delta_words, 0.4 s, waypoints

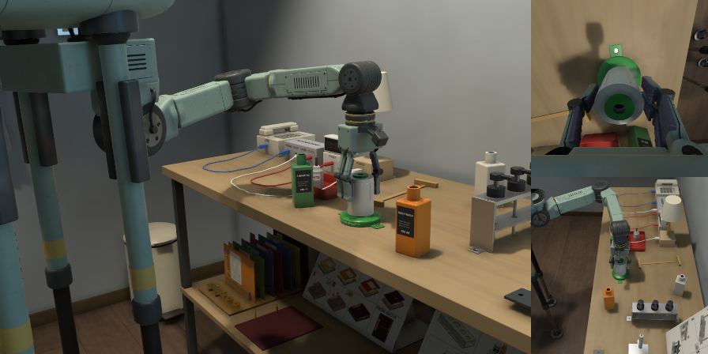R 194 344 1175, 0 100 0, -91 0 -42, 68. Camera 1166, -1 25 97, 100 5 0

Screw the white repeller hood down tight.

R away 1 ccw 52
